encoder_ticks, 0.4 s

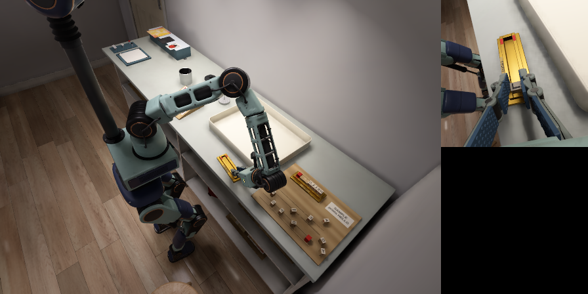R joints 28 60 -39 99 53 89 -1, 323 -218 852, 5 72 -69, 100 -7 -1, 19. Torso joints 358. Base. Camera -96 -673 1714, 38 54 -75, 83 -55 3
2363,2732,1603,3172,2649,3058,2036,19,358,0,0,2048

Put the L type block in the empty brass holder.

2365,2733,1604,3170,2649,3058,2036,29,358,0,0,2048
